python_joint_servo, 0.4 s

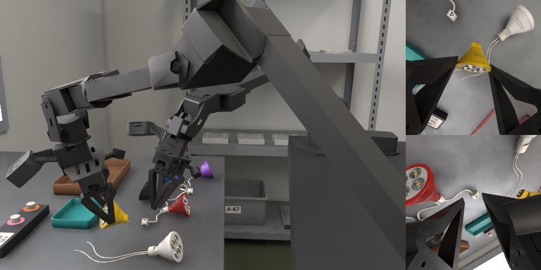R joints 57 53 50 -8 53 62, 439 64 48, 32 30 -90, -1 95 31, 28. L joints 29 44 58 15 84 59, 492 169 72, -21 -17 -96, -54 84 -3, 48. Camera 214 706 355, 20 -95 -24, -98 -21 1
right.servo_j([0.987, 0.918, 0.865, -0.133, 0.922, 1.088])
right.gripper.move(0.028)
left.servo_j([0.511, 0.773, 1.016, 0.255, 1.463, 1.029])
left.gripper.move(0.048)

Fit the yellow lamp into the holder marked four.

right.servo_j([0.985, 0.934, 0.845, -0.130, 0.921, 1.058])
left.gripper.move(0.038)
